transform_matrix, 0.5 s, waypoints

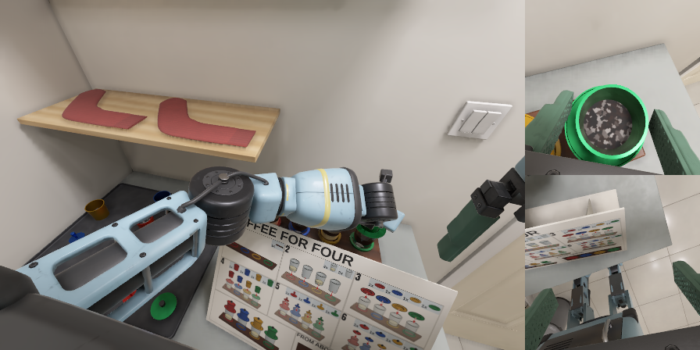R 300 -198 414, 0 0 -100, -14 -99 0, 110. L 596 -186 139, 56 -31 -77, -49 -87 -1, 73. Base. Head 15 40. Camera 136 22 619, 74 20 -64, 26 -97 0
right matrix: 0.990 -0.142 0.002 0.300 -0.142 -0.990 -0.001 -0.198 0.002 0.001 -1.000 0.414; gripper: 0.110
left matrix: 0.663 -0.492 0.564 0.596 -0.385 -0.871 -0.306 -0.186 0.642 -0.014 -0.767 0.139; gripper: 0.073
base: 0.000 0.000 0.000
head: 0.262 0.698

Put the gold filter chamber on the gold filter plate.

right matrix: 0.990 -0.138 0.000 0.300 -0.138 -0.990 -0.004 -0.198 0.000 0.004 -1.000 0.414
left matrix: 0.665 -0.491 0.562 0.590 -0.378 -0.871 -0.313 -0.177 0.644 -0.004 -0.765 0.194; gripper: 0.083
head: 0.259 0.698
